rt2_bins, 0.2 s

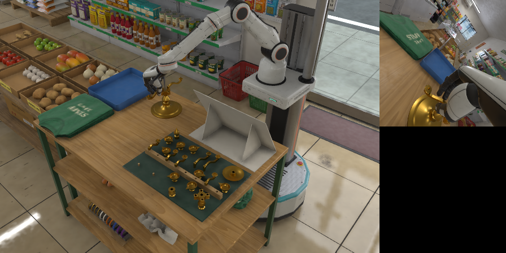R 595 -381 976, -24 -7 -97, 3 -100 6, 18, tips 21 46 176, 33 85 178, 8 85 177, -14 58 84, -31 56 76. Base. Camera 1680 959 2041, -56 -56 -61, -70 71 -1

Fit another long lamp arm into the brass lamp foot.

0 128 128 130 128 128 128 219 129 129 128 128 128 128 129 129 128 128 128 130 128 128 129 128 128 128
